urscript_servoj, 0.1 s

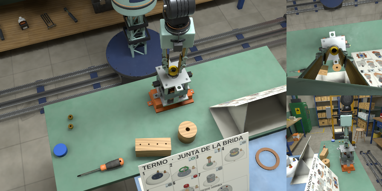R joints 4 39 101 0 40 11, 806 -48 248, -1 0 -100, 26 97 0, 41. Torso joints 235. Base. Camera 1534 -377 1286, -52 14 -85, 30 95 -3
servoj([0.0621, 0.6817, 1.7668, -0.0008, 0.6983, 0.1984])
rq_move(196)
set_torso([0.235])
set_base([0.000, 0.000, 0.0000])

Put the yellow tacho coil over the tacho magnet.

servoj([0.0621, 0.6869, 1.7699, -0.0009, 0.6890, 0.1985])
rq_move(203)
set_base([0.000, 0.000, -0.0003])
